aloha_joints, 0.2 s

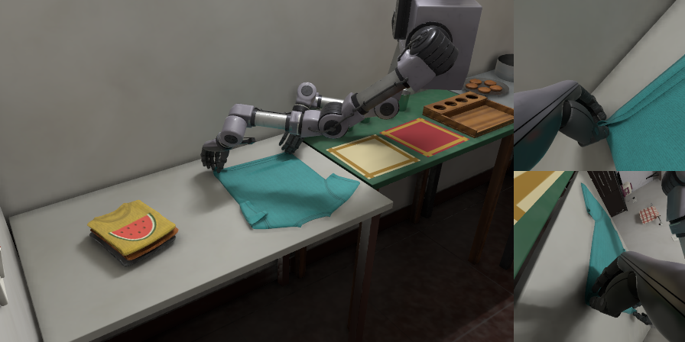R joints 3 -2 93 -138 82 67, 447 -40 823, 45 13 -88, -22 97 3, 8, tips 15 34 124, 21 57 126, 5 56 126, -12 56 122, -30 57 109. L joints 42 -7 51 22 -61 -59, 690 131 828, 17 7 -98, -59 81 -5, 10, tips 15 -33 124, 21 -59 125, 5 -56 126, -12 -60 121, -30 -57 109. Torso joints 468. Base. Camera 320 1555 1703, 13 -84 -52, -99 -15 -2
[0.736, -0.121, 0.890, 0.376, -1.073, -1.027, 0.10, 0.015, -0.033, 0.124, 0.021, -0.059, 0.125, 0.005, -0.056, 0.126, -0.012, -0.060, 0.121, -0.030, -0.057, 0.109, 0.061, -0.039, 1.632, -2.408, 1.432, 1.177, 0.08, 0.015, 0.034, 0.124, 0.021, 0.057, 0.126, 0.005, 0.056, 0.126, -0.012, 0.056, 0.122, -0.030, 0.057, 0.109, 0.468, 0.000, 0.000, 0.000]

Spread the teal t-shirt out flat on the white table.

[0.736, -0.121, 0.890, 0.376, -1.073, -1.027, 0.00, 0.015, -0.038, 0.124, 0.021, -0.054, 0.125, 0.005, -0.050, 0.126, -0.012, -0.056, 0.121, -0.029, -0.053, 0.109, 0.061, -0.039, 1.632, -2.408, 1.432, 1.177, 0.00, 0.015, 0.039, 0.124, 0.020, 0.051, 0.126, 0.005, 0.050, 0.126, -0.012, 0.051, 0.122, -0.029, 0.052, 0.109, 0.468, 0.000, 0.000, 0.000]
